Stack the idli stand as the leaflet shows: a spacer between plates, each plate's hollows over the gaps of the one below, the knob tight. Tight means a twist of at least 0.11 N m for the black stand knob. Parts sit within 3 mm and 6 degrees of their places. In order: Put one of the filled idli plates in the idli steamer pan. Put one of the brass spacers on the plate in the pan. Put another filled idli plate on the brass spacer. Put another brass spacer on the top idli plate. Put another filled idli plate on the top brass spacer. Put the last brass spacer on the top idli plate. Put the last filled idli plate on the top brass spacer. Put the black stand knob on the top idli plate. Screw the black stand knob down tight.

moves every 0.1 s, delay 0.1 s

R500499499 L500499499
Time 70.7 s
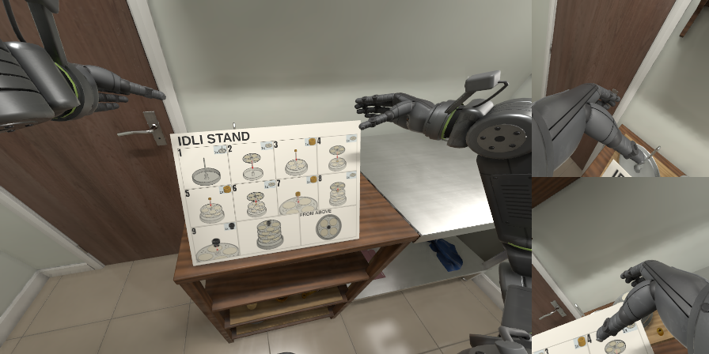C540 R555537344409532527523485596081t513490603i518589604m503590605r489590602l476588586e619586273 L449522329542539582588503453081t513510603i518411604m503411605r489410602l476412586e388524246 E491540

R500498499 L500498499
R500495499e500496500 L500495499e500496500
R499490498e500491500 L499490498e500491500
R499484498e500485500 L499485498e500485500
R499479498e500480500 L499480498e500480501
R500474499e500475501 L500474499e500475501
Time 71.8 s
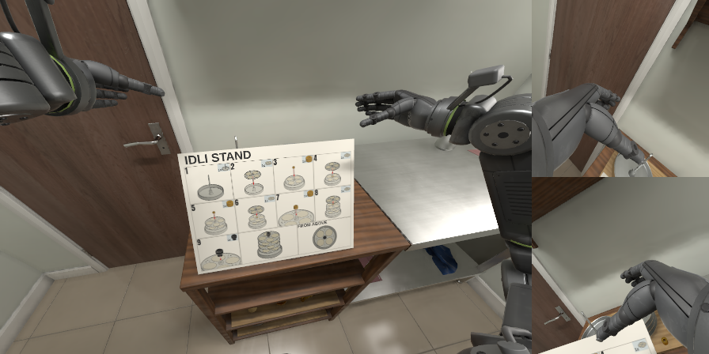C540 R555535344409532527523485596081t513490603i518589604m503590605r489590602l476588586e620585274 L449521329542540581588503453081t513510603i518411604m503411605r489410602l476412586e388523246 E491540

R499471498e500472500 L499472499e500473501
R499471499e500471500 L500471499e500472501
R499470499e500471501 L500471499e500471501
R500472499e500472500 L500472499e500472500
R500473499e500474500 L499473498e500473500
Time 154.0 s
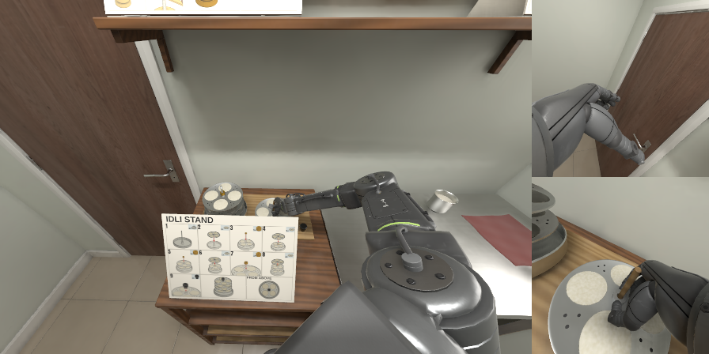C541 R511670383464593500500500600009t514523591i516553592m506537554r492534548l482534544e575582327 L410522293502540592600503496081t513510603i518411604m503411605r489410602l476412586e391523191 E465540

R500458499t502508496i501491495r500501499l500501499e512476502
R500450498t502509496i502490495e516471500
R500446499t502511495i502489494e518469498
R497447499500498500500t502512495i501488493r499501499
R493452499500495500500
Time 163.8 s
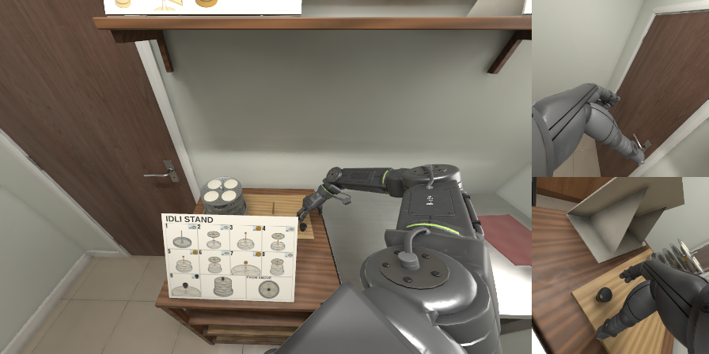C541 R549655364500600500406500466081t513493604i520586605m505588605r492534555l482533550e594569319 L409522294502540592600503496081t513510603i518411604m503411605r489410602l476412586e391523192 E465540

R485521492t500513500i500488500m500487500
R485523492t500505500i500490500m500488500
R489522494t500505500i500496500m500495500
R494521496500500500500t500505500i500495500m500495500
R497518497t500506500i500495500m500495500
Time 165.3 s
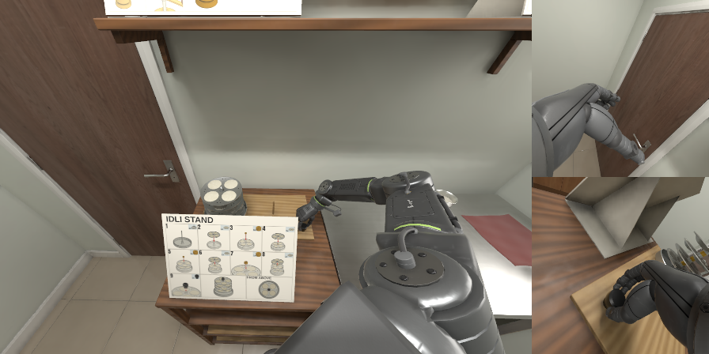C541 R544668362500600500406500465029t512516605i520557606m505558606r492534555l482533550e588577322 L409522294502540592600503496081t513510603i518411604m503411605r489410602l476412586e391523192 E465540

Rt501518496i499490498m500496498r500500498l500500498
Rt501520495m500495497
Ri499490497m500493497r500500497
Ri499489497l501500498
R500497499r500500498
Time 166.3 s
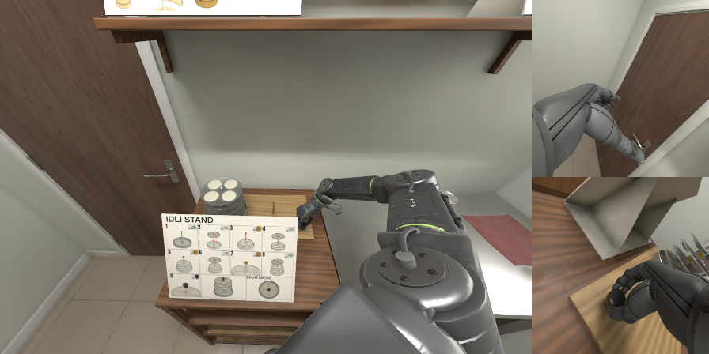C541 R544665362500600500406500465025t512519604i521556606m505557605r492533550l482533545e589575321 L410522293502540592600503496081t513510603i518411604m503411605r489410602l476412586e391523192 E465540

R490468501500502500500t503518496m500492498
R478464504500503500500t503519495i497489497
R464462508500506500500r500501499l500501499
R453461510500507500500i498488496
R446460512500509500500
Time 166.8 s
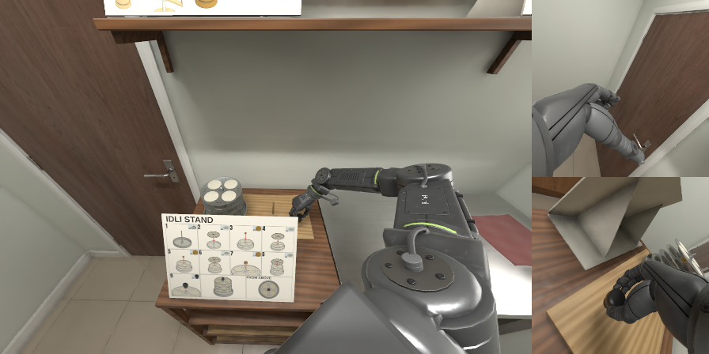C541 R536652364500600500405500469025t513519605i520556606m505557605r492535548l482535543e591570321 L409522294502540592600503496081t513510603i518411604m503411605r489410602l476412586e391523192 E465540

R444460512500509500500
R443460513500509501500r499501499
R444461513500509501500e476495517
R444461513500509501500e473493518
R444461513500509500500t503520494
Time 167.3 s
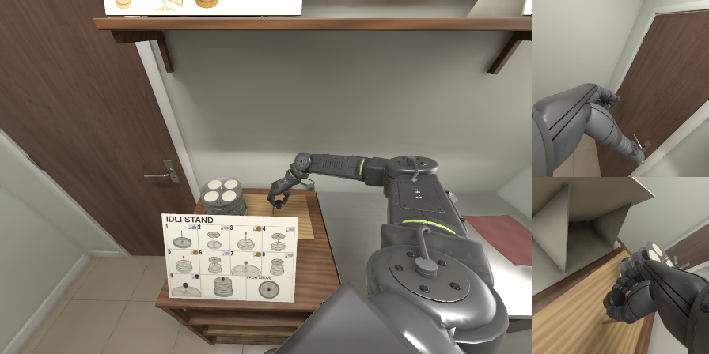C541 R513637369500600500402500482025t513519605i521556606m505557605r491536547l482535543e585569325 L410523293502540592600503496081t513510603i518411604m503411605r489410602l476412586e391523192 E465540

R443461513500509500500t503521494
R442463513501510500500i498488496m500492497
R440468513501510500500
R438475514501511501500t504523493i497486496m499490496
R436483515501511501500t504524493e447494516
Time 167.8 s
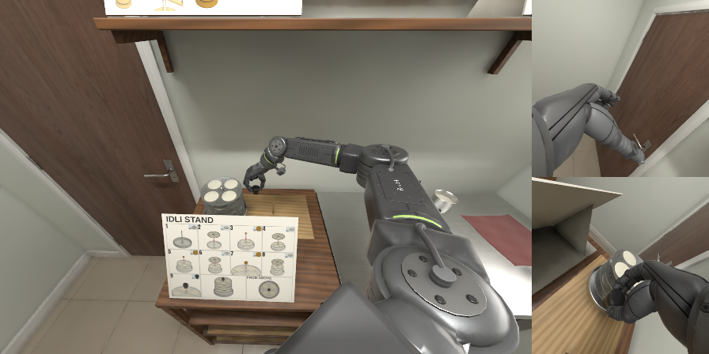C541 R492623374501600500400501494025t513519605i521556606m506557605r491536547l482535543e571566333 L410522293502540592600503496081t513510603i518411604m503411605r489410602l476412586e391523192 E465540

R434490516501512501500
R433495516501512500500
R437498515501512500500
R447499512501510500500
R461499508501508500500
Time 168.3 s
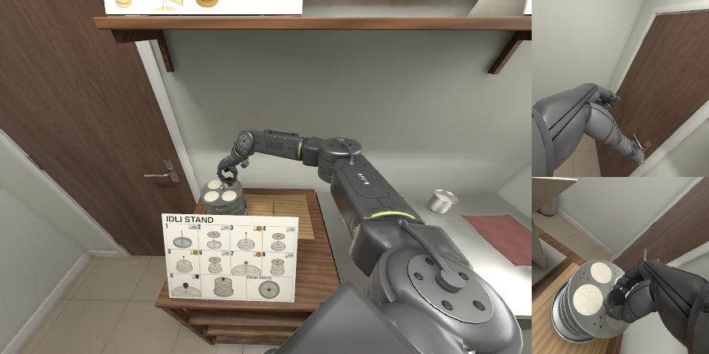C541 R463619381501600499401501511025t514519605i519556606m504556605r491536547l482535543e548564337 L410522293502540592600503496081t513510603i518411604m503411605r489410602l476412586e392523192 E465540

R478499504t501523492
hold
R498500500501501501500
hold
R501500499
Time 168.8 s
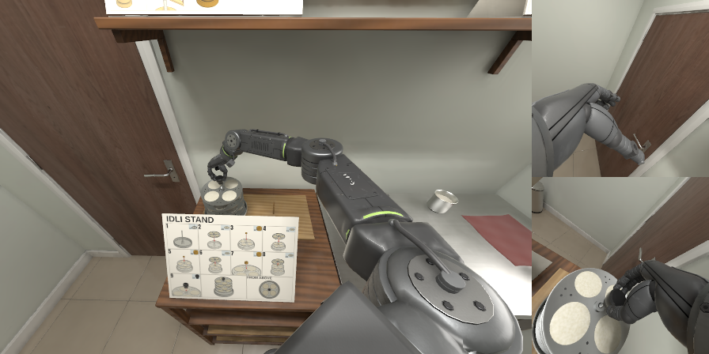C541 R455619383500600500401500517025t513519604i519556606m504557605r491536547l482535543e537565337 L410522293502540592600503496081t513510603i518411604m503411605r489410602l476412586e392523192 E465540

hold
R500502498
R500506498
R500509498
R501510499
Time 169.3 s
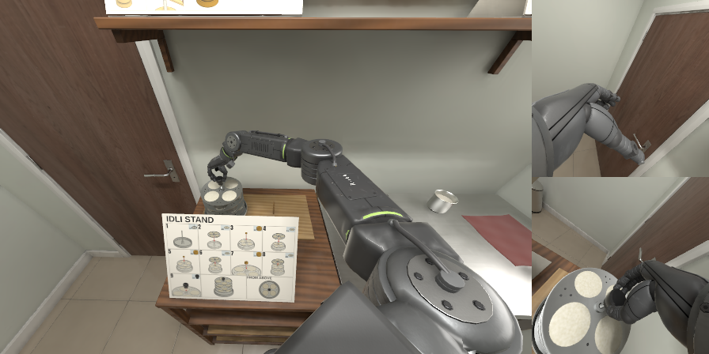C541 R454620383500600500401500517025t513519604i519556606m504557605r491536547l482535543e537565337 L410522293502540592600503496081t513510603i518411604m503411605r489410602l476412586e392523192 E465540

R501510499
R501510499
R501509499
R501508499
hold
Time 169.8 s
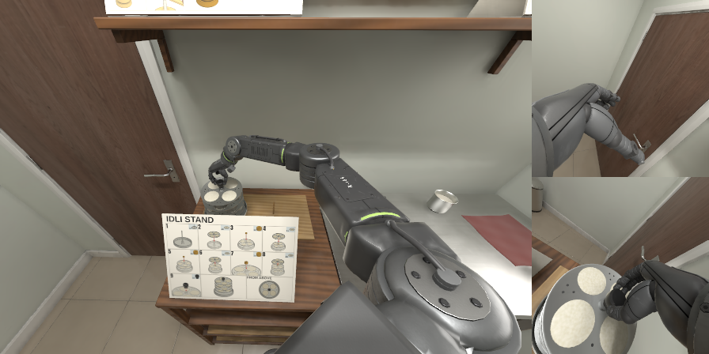C541 R454625383500600500401500517025t513519604i519556606m504557605r491536547l482535543e536568337 L410522293502540592600503496081t513510603i518411604m503411605r489410602l476412586e392523192 E465540

Rt501523493m501491497
hold
R500500499
hold
hold
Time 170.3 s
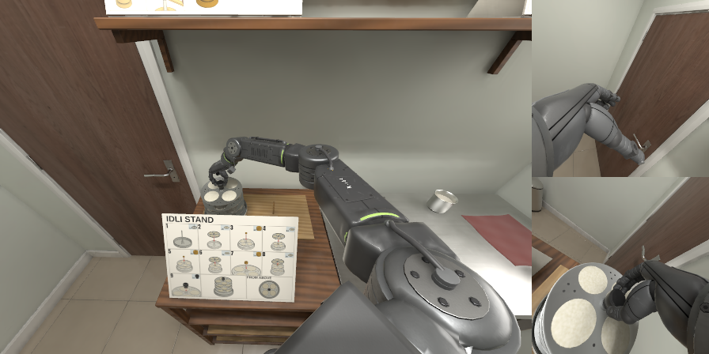C541 R454625383500600500401500517025t513519604i519556606m506556605r491536547l482535543e536568337 L410522293502540592600503496081t513510603i518411604m503411605r489410602l476412586e392523192 E465540

R501500499500519499500
R500500499500537499500e507476503
R500500499500551500500
R501500499501556501500
R501500499501558501500
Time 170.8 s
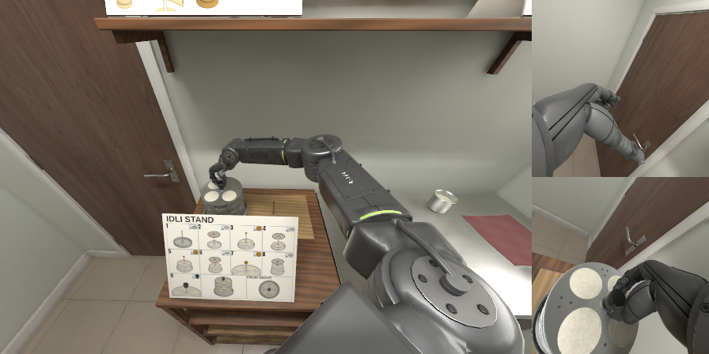C541 R454626383502600500416501554025t511519604i520555606m506557605r491536547l482535543e538563338 L410522293502539592600503496081t513510603i518411604m503411605r489410602l476412586e392523192 E465540

R500500499501559501500
R500500499501560501500t504522494i499487496m499491497
R500499499501560501500e458501493
R501499499501560500500
R501500499501557499500t504517496i498491497m500493498e447505485
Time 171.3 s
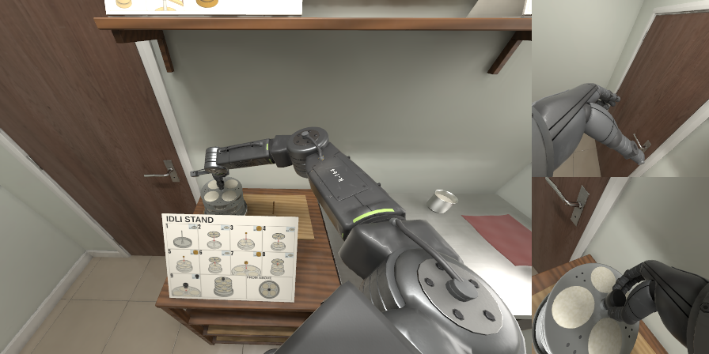C541 R454626383500600499474501597024t510519604i521555606m505557605r491536547l482535543e529558336 L410522293502540592600503496081t513510603i518411604m503411605r489410602l476412586e392523192 E465540

R501500498500544499500t501506499i499497499m500498499
Rt500500499i500501500m500501500e470501490
R500500498500492500500t500499500i500502500m500502500
R501500498500462500500t501499500i500502500m500502500e529490510
R502499498500441500500t501498500i500502500m500502500
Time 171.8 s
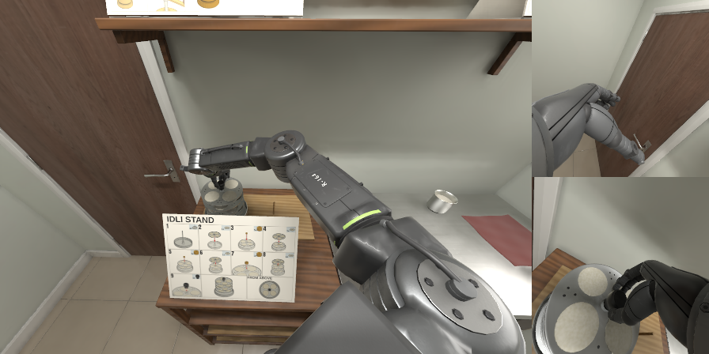C541 R454626383500600500519500598029t509517604i520557606m505559605r491536547l482535543e517559332 L410523293502540592600503496081t513510603i518411604m503411605r489410602l476412586e392523192 E465540

R503499497499432500500t501495500i500507500m500505500r500499501l500500501
R503499497499431500500t501496500m500504500r501498503e543500509
R502499498499433501500t502499500r500499505l501498504
R501498499500436501500t502502500l501497504
R500497500500439502500r500500502l501499504
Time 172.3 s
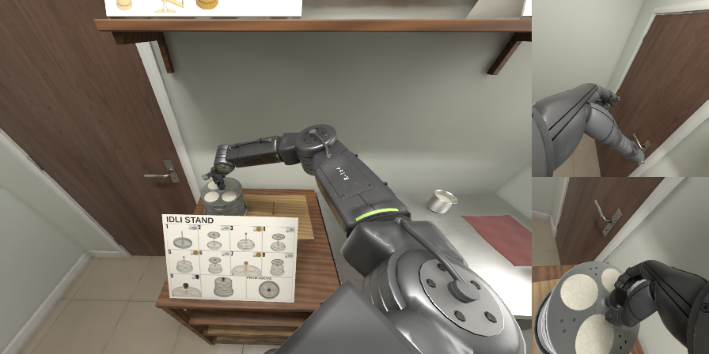C541 R454627382502600499433502574038t512513604i520564606m505564605r491534551l482534545e534557337 L410523293502540592600503496081t513510603i518411604m503411605r489410602l476412586e391524192 E465540

R500497501500440502500r500500502l500500503
R501498501500438502500
R501498500499439503500t500502501i500496500m500497500r500500503l500500502
R501499497499452504500t500505501i500494500m500495500
R500500495499469503500t500505500i499494500m500495500
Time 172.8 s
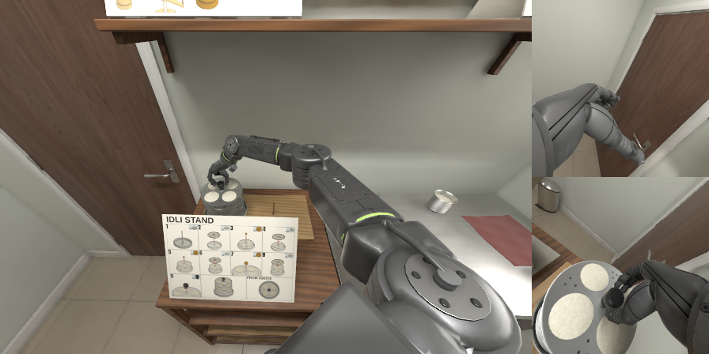C541 R454626384503600501400503507035t512515604i520563606m505563605r491534554l482533549e531568336 L410523293502540592600503496081t513510603i518411604m503411605r489410602l476412586e391524192 E465540

R501500495500484502500t500506500i499494500m500495500
Rt500501500i500493500m500495500
Ri500499500m500495500
Rt500505499i500497499m500499500
Rt501513497i499493498m500496498r500500499l500500499
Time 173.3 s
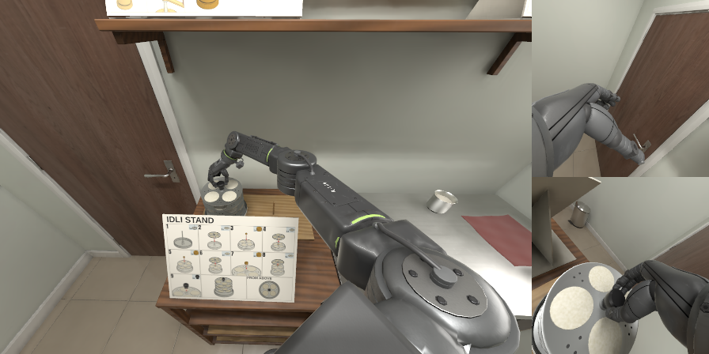C541 R454626383500600500402500479028t512516605i520557606m505556606r492534555l482533550e522570333 L410523293502540592600503496081t513510603i518411604m503411605r489410602l476412586e392523192 E465540

Rt502520495i499490497m500493497r500500497l501500498
R501499499500509499500t502522494i498489497m500492497
R501499499500525499500i498488497m500491497r500500498l501500498
R501499499500540500500t502522494r500500498l500500498e545487511
R501499498501549501500t502523493i498488496m500491496r500500498l500500498
R502499497501554502500t502524493i498488496r500500498l500500498
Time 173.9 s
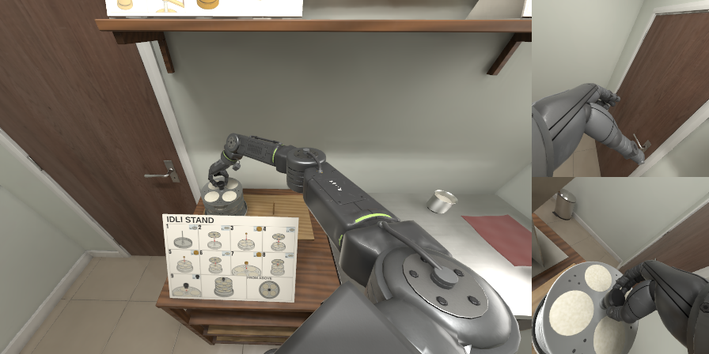C541 R454626383502600500400502500025t513518605i520556606m505555605r492534552l482533547e530569336 L410523293502539592600503496081t513510603i518411604m503411605r489410602l476412586e392524192 E465540

R501499497500556502500m499491496r500500498
R501499496500557502500r500500498l500501498
R500499497500558502500t503523493r500501498e488484500
R500499498501562501500
R500499498501567501500e463499494
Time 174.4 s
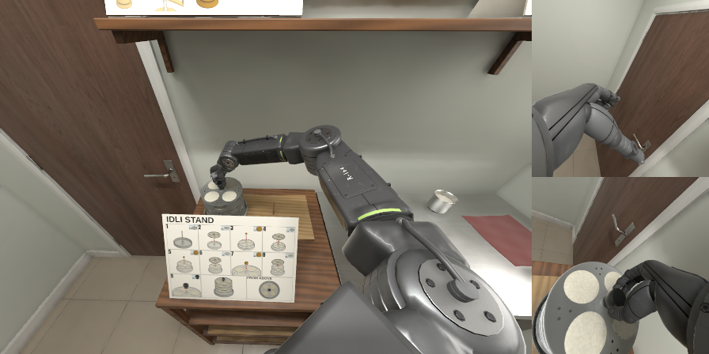C541 R455626383501600499429502571024t510520604i520556606m505557605r492534549l482534544e536557337 L410523293502540592600503496081t513510603i518411604m503411605r489410602l476412586e392523191 E465540

R500499498502572500500t506522494i498487496m500489496r500501499l500501499
R500498498502573500500t505520494i498488496m500490496e438504485
R500498498502560500500t502509498i499494499m500496499
R499498497501539499500t499500500i500501500m500501500r500499501l500499501
R499498498500505499500t499500500e490498497
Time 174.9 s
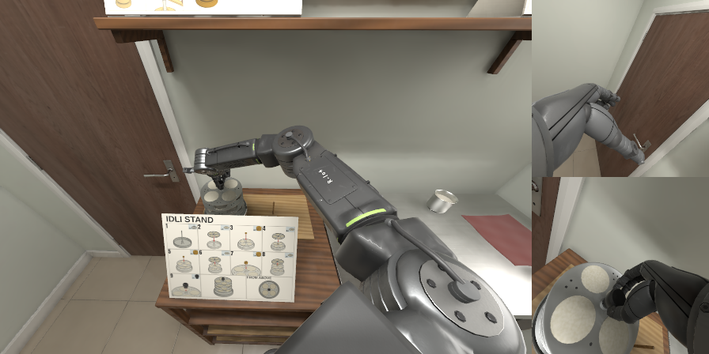C541 R455626383500600500516500599025t511519605i520556606m505556605r492536548l482535543e519557333 L410522293502540592600503496081t513510603i518411604m503411605r489410602l476412586e392523192 E465540

R500499498500471499500t500499500i500502500m500502500
R502499498499445500500t501498500i500502500m500501500e542488513
R503499498499433500500t501496500i500504500m500503500
R503499498499431500500t501495500i500506500m500505500r500500502l501499502
R502499498500433501500t501498500r500500503l501499503e537505506
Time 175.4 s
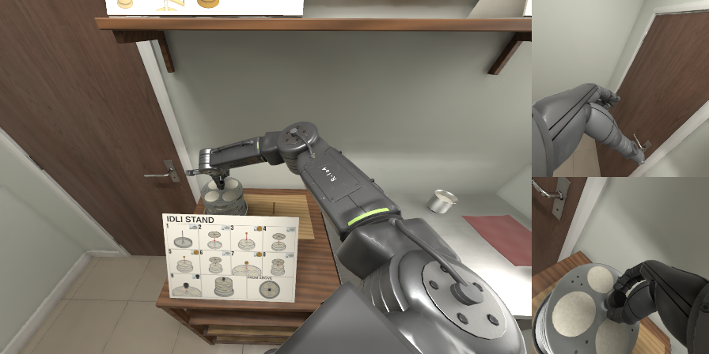C541 R454626383501600500481501598032t511516605i520560606m505560606r492534549l482534544e526554336 L410523293502539592600503496081t513510603i518411604m503411605r489410602l476412586e392523192 E465540

R501499499500437501500t501500500i500502500m501501500
R501498500500440502500
R501497502500442502500t501501500r500500502l500500501
R500497502500442502500l500500501
R501498501500439502500l500500501
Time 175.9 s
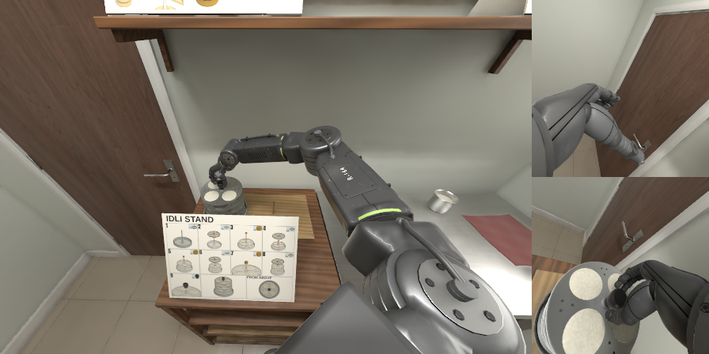C541 R455625383503600500412503547037t512514605i520564606m506563606r492534552l482533547e537559337 L410522293502540592600503496081t513510603i518411604m503411605r489410602l476412586e392523192 E465540

R501499499499445503500t500505500i500493500m500494500r500500503l500500502
R500500496499460503500l500500502
R500500495499476503500t500505500i500493500m500494500
Rt501500500i500497500m500494500
R501499497500503500500t500501500i500498499m500494500
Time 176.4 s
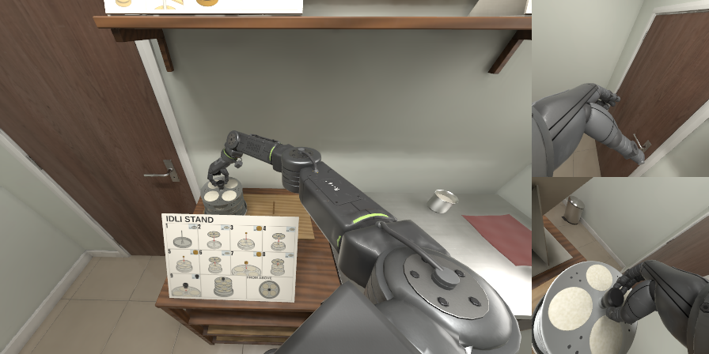C541 R455625383500600500402500483028t512517605i520558606m506558606r492534556l482533550e524569334 L410522293502540592600503496081t513510603i518411604m503411605r489410602l476412586e392523191 E465540

R502499498501522499500t500505499i499495499m500498499
R502500499501538499500t501515497i499492498m500496497r500500498l500500499
R503499498501549500500t502522494i498489497m499492496l501500498e543478509
R502499497500554502500t503523493i498488496m499490496r500500497
R501499496500556502500l501500498
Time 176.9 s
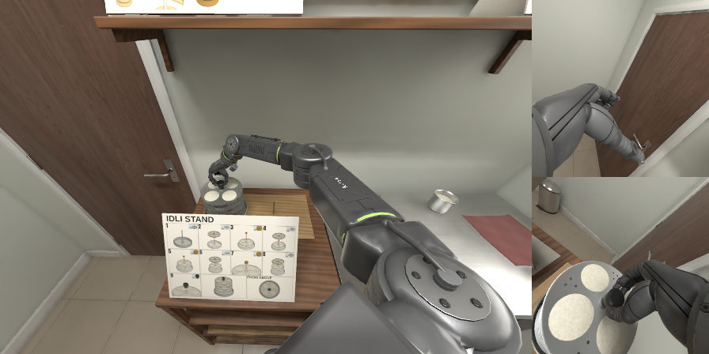C541 R455625383503600501401502513025t512518604i520556606m506555605r492534554l482533549e534567336 L410522293502539592600503496081t513510603i518411604m503411605r489410602l476412586e392523192 E465540

R500500496500557502500t503521494i498487496r500500498l500500498
R500499497501558502500r500500498l500500498e490483500
R500499497501562502500r500500498l500500498
R500499497502567501500e465496494
R499499497502571501500r500500498l500501498
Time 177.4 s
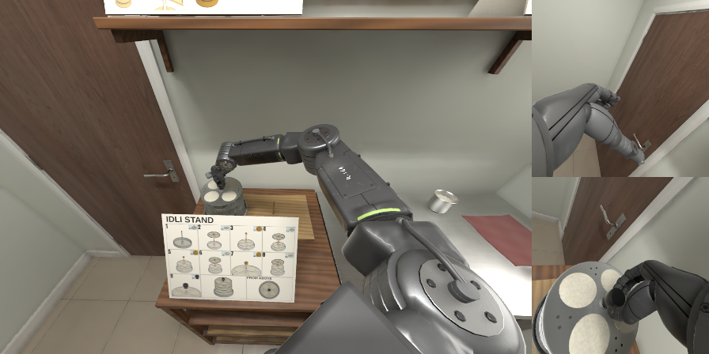C541 R455626383501600498441502581024t511519604i520557606m505556605r492534551l482533546e535557337 L410522293502540592600503496081t513510603i518411604m503411605r489410602l476412586e392523191 E465540

R499498498502572500500l500500499e439502485
R499498497502561500500t502510498i499494498m500495498
R499498497502541499500t500501500i500501500m500501500r500500501l500500501
R499499498501508499500t500499500l500500501e487499496
R499499498501473499500t501498500i500501500m500501500
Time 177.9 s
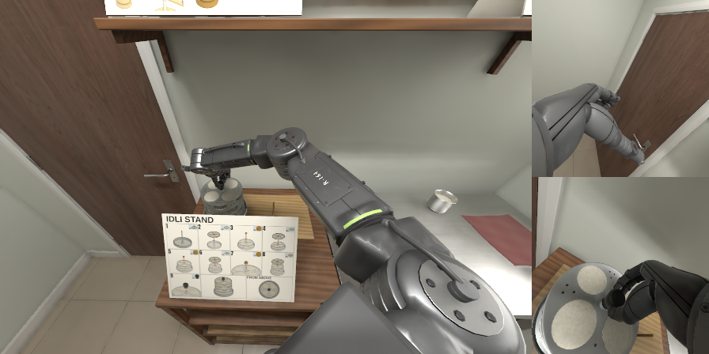C541 R455626383500600499525501597026t510519604i520558606m505557605r492534549l482533545e517557333 L410522293502540592600503496081t513510603i518411604m503411605r489410602l476412586e392523192 E465540

R501499498500447500500t501498500i500502500m500501500e541487512
R502499498500434500500t501497500i500503500m500502500
R502499498499431501500t501496500i500505500m500505499r500500502l500500501
R502498498499433501500t501498500r500499502e537503507
R501498499500436501500t501500500r500499502l500500501
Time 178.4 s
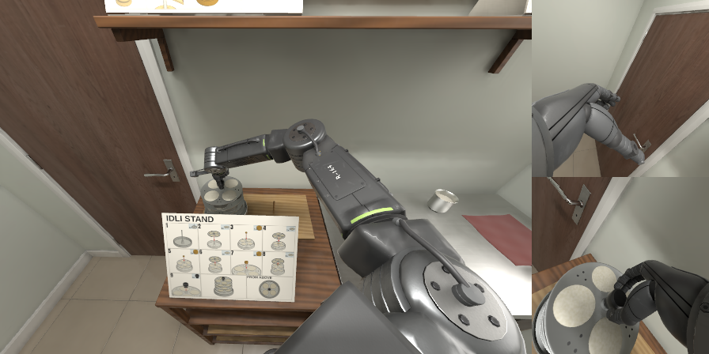C541 R454625383501600499464501593034t511515604i520561606m505561605r492534551l482533546e529554336 L410522293502539592600503496081t513510603i518411604m503411605r489410602l476412586e392523192 E465540

R501498500501439502500t501501500m501501500r500500502l500500501
R501498501501441502500r500500502l500500501
R501498502500440502500l500500501
R501498502500438502500r499500502l500500503
R501499499499444503500t500505500i500494499m500496500
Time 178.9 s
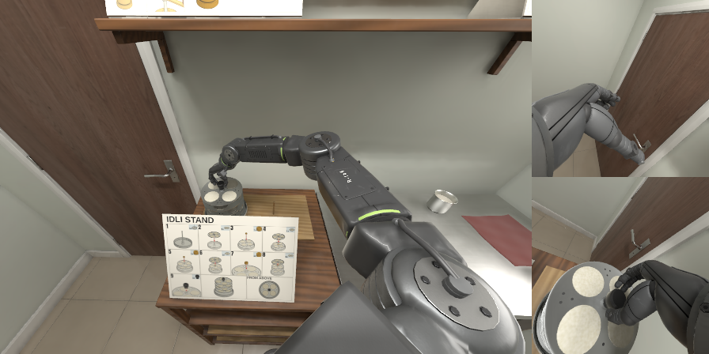C541 R455626383503600500406503533037t512515604i520564606m506564605r492533554l482533547e536563337 L410523293502540592600503496081t513510603i518411604m503411605r489410602l476412586e392523192 E465540

R500500496499459504500
R500500495499476503500i500495500m500496500
Rt500499500i500499500m500496500
Ri500502500m500496500
Rm500496500
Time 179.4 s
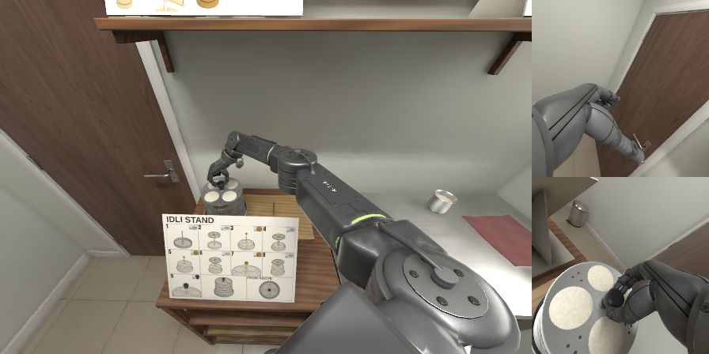C541 R455626383500600500402500480030t512517604i520558605m506559605r491533556l482533550e522570333 L410523293502540592600503496081t513510603i518411604m503411605r489410602l476412586e392523191 E465540

Rm500496500
Rt501504500i500499500m500499500
Rt501510499i499495500m499497499r500501498l501500499
Rt501511498i499495499r500500497l501500498
R502499497t501511498i500495499m500495498
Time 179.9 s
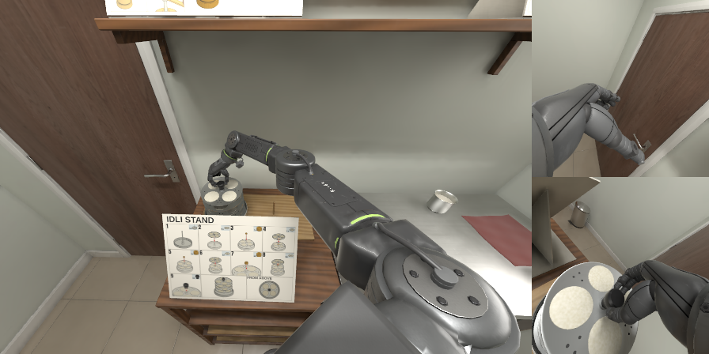C541 R454626383500600500402500479028t512517605i520559605m505557605r491534555l482533550e522570333 L410523293502540592600503496081t513510603i518411604m503411605r489410602l476412586e392523192 E465540

R503499497t501512498i500495499m500494498r500500498l501500498
Rt501514497i500494499m500493498r500500498l501500498
Rt502515496m500492497r500500498
Ri499493498r500500498l500500498
R502499497r500500498l500500498
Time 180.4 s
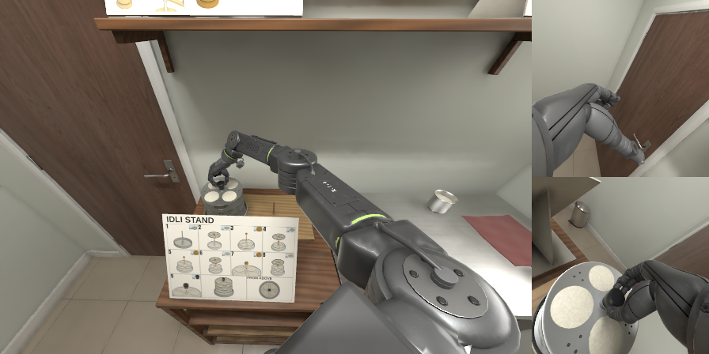C541 R455626383500600500402500479026t512519604i520558605m505557605r492533552l483533546e523570333 L410523293502540592600503496081t513510603i518411604m503411605r489410602l476412586e392523191 E465540

Rt502516496i499492498m499491497r500500498
R502499497500502500500t502519495i499491498m499489496r500501498l500501498
R502499498501516499500t502520494
R502499498501533499500
R502498498501547500500r500501499l500501499
R502499497500554501500e533472508
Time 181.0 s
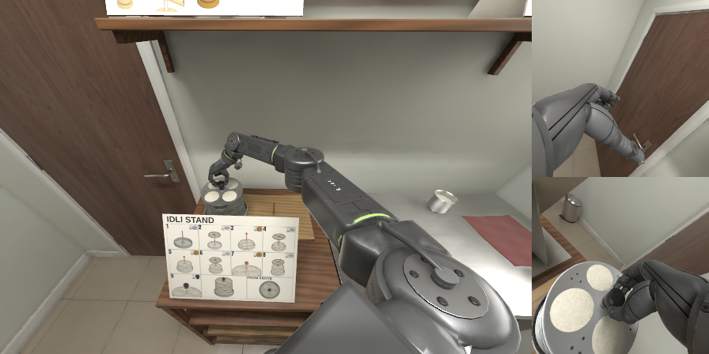C541 R455626383502600500400502494025t512520604i520557605m505556605r492534548l482534543e529569335 L410523293502539592600503496081t513510603i518411604m503411605r489410602l476412586e392523191 E465540

R502499497500557502500
R502499496500558502500e503468502 Le500501502
R501499496501558502500i498490498r500501499e493481501
R501499497501560502500e482491499
R500498498502565501500
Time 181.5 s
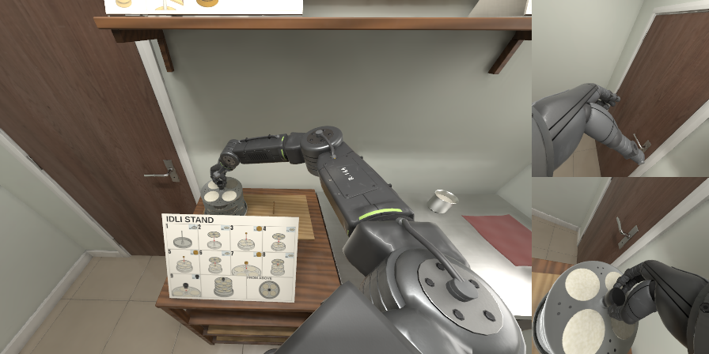C541 R455626383502600499425502566025t511521604i520558605m505557605r492535547l482535543e537557337 L410522293502540592600503496081t513510603i518411604m503411605r489410602l476412586e392523191 E465540

R501498498502569501500e455501493
R500499498502572500500e443502487
R500499498502566499500t501511497i499493498m500492497
R500499497501548499500t500502500i500499500m500499500e451505485
R500499497501520499500t499500500i500501500m500501500
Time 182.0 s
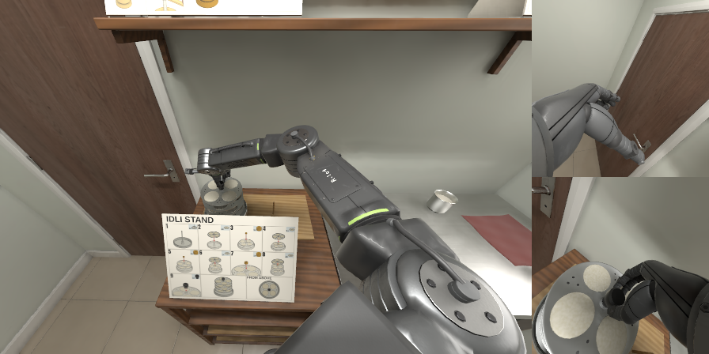C541 R455626383500600499509501600025t512520604i520558605m505557605r492536547l482535543e521557334 L410522293502540592600503496081t513510603i518411604m503411605r489410602l476412586e392523192 E465540

R501499498501483500500t500499500i500502500m500502500
R501499498500454500500t501499500i500502500m500502500e536491511
R502499499500437500500t501498500i500503500m500502500
R502499498500431500500t500496500i500504500m500504500e547494510
R502499498500431501500t500497500
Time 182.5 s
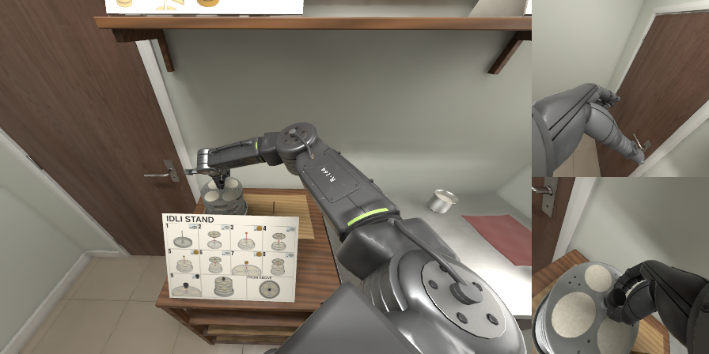C541 R455626383501600500489501599031t512518604i520561606m504561606r492536547l482535543e525555335 L410522293502539592600503496081t513510603i518411604m503411605r489410602l476412586e392523192 E465540

R501498499500433501500r500500501l500500501
R501497500500437501500r500497503l501498502
R500497502500441502500r500498505l500498504
R500497502500441502500
R501498502500439502500i500499500m501500500
